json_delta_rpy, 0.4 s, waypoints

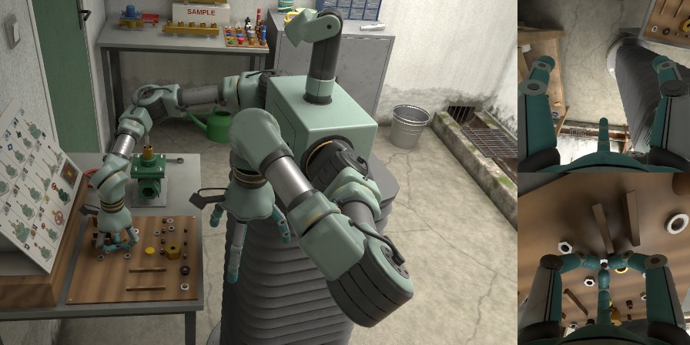R 513 -114 7, 0 0 -100, -85 -53 0, 14, tips 0 -14 132, 13 8 132, -13 8 132. L 278 299 366, 0 0 -100, 50 -87 0, 142, tips 0 82 147, 71 -41 147, -71 -41 147. Base. Camera 487 890 967, -29 -77 -57, -95 29 9

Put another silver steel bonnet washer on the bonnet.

{"right": {"position": {"x": -30.1, "y": -121.3, "z": 92.9}, "rotation": {"roll": -0.3, "pitch": 0.2, "yaw": 1.1}, "grip": 0.00, "thumb": {"thumb_x": 0.0, "thumb_y": 3.3, "thumb_z": -2.3}, "index": {"index_x": -5.0, "index_y": -2.8, "index_z": -3.3}, "middle": {"middle_x": 5.1, "middle_y": -2.8, "middle_z": -3.4}}, "left": {"position": {"x": -0.6, "y": -0.7, "z": 0.3}}, "base": {"forward": 0.0, "left": 0.1, "turn_left": 0.0}}
